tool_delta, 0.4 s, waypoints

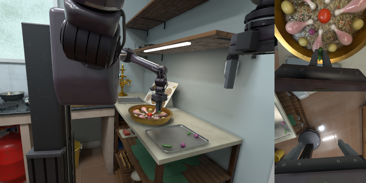R 255 36 297, 0 100 0, 16 0 -99, 110. L 169 311 946, 0 100 0, 87 0 49, 13. Base. Camera 410, 1 19 98, 100 -5 0

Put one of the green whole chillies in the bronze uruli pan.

R500500500 L613533502500500551498 B500500500
